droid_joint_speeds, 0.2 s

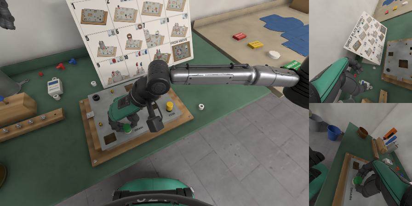R joints 85 31 -91 118 81 -52 -8, 327 80 73, 0 -1 -100, -8 100 -1, 18, tips 14 30 124, 24 64 126, 7 62 125, -10 40 61, -21 40 55. L joints 97 85 -55 116 97 -86 13, 436 324 338, -2 2 -100, -94 34 2, 35, tips 15 -22 125, 24 -72 126, 7 -72 126, -10 -41 66, -21 -39 60. Torso joints 231. Base. Head -2 47. Camera 138 -3 472, 58 -2 -82, -4 -100 0

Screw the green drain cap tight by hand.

[-0.21, 0.01, 0.03, 0.56, -1.82, -0.55, 2.80, 0.97, 0.005, 0.000, -0.001, 0.000, 0.000, 0.000, 0.000, 0.000, 0.000, 0.000, -0.001, -0.006, -0.002, -0.001, -0.005, 0.00, 0.01, 0.00, 0.00, 0.00, 0.00, 0.00, 0.64, 0.000, 0.000, 0.000, 0.000, 0.000, 0.000, 0.000, 0.000, 0.000, 0.000, 0.000, 0.000, 0.000, 0.000, 0.000, 0.001, 0.000, 0.000, 0.00, 0.00, 0.00]
